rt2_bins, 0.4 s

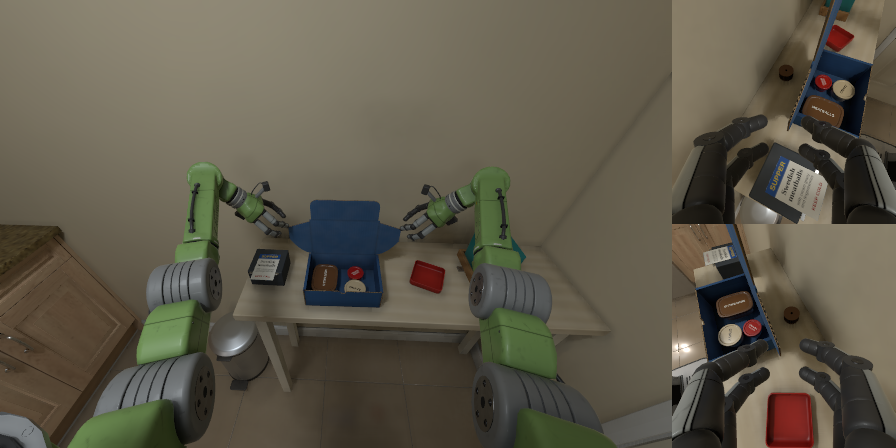R 728 -209 221, 24 59 -77, 93 -37 0, 34, tips 18 -25 147, 18 25 147, -18 25 147, -18 -25 147. L 726 209 222, 24 -59 -77, -93 -38 0, 36, tips 18 26 146, 18 -26 146, -18 -26 147, -18 26 146. Base. Camera 122 3 729, 77 3 -64, 4 -100 0

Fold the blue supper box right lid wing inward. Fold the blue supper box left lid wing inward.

0 130 147 112 128 128 128 216 128 133 128 128 124 128 128 124 128 128 132 128 129 108 112 128 128 128 206 128 124 128 128 131 128 128 132 128 128 125 128 128 128 128
